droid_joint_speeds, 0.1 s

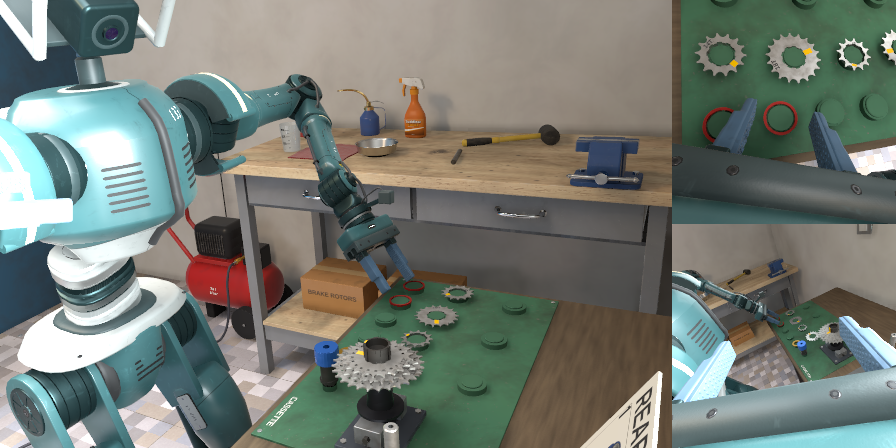R joints 13 42 53 128 -48 98 -13, 266 -289 389, 32 93 -19, 94 -34 -6, 110. L joints 69 95 -108 136 19 -31 -120, 363 311 50, 64 -21 -74, -32 -95 -1, 56. Torso joints 433. Base. Camera 792 -633 536, -47 82 -33, 88 48 -7

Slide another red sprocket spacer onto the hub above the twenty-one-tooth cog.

[0.00, 0.00, -0.01, 0.00, -0.01, 0.00, 0.00, 0.00, -0.06, -0.24, -0.08, -0.19, -0.31, 0.01, 0.31, 0.49, 0.000, 0.000, 0.000, 0.00]
